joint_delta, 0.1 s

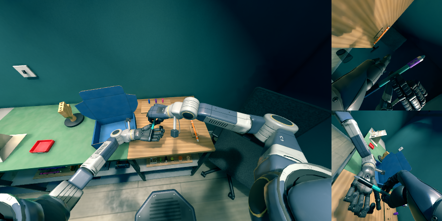R joints 39 71 -91 106 64 -40 -7, 471 24 1006, 30 19 -94, 27 92 27, 7, tips 15 34 124, 24 56 126, 7 57 125, -10 43 56, -22 42 51. L joints 51 33 -84 67 141 -75 63, 439 8 1005, -10 -66 74, -7 75 66, 0, tips 65 -95 80, 23 -80 105, 4 -84 111, -13 -78 106, -31 -68 91. Torso joints 624. Base. Head -5 48. Camera 112 -7 1483, 67 -6 -74, -9 -100 0

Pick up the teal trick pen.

R504479483488484516487493t501512497i499493498m499496498r500499500l501499501 Lt501499499i500500500m500500500r500500500 B500500500 E500500
